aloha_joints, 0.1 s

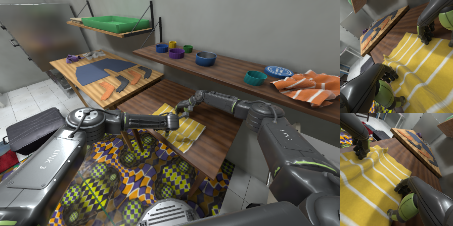R joints 74 34 -92 58 103 -41 -32, 629 -194 766, -1 -1 -100, 69 72 -1, 52, tips 15 13 124, 21 80 125, 4 80 125, -13 81 122, -28 82 109. L joints 82 -2 -111 78 51 -82 116, 513 -49 766, -1 0 -100, -91 -41 1, 52, tips 15 -13 125, 21 -80 125, 4 -80 125, -13 -81 122, -27 -83 110. Torso joints 365. Base. Head -10 45. Camera 103 -16 1336, 69 -12 -71, -18 -98 0
[1.429, -0.034, -1.931, 1.355, 0.883, -1.432, 2.018, 0.54, 0.015, -0.013, 0.125, 0.021, -0.080, 0.125, 0.004, -0.080, 0.125, -0.013, -0.081, 0.122, -0.027, -0.083, 0.110, 1.292, 0.589, -1.605, 1.009, 1.806, -0.712, -0.558, 0.54, 0.015, 0.013, 0.124, 0.021, 0.080, 0.125, 0.004, 0.080, 0.125, -0.013, 0.081, 0.122, -0.028, 0.082, 0.109, 0.365, 0.000, 0.000, 0.000, -0.176, 0.785]

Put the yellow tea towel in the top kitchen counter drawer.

[1.422, -0.036, -1.933, 1.344, 0.885, -1.425, 2.011, 0.54, 0.015, -0.013, 0.124, 0.021, -0.080, 0.125, 0.004, -0.080, 0.126, -0.013, -0.081, 0.122, -0.027, -0.082, 0.110, 1.283, 0.580, -1.601, 0.992, 1.811, -0.714, -0.572, 0.54, 0.015, 0.013, 0.124, 0.022, 0.080, 0.126, 0.004, 0.081, 0.125, -0.013, 0.080, 0.122, -0.028, 0.082, 0.109, 0.365, 0.000, 0.000, 0.000, -0.176, 0.785]
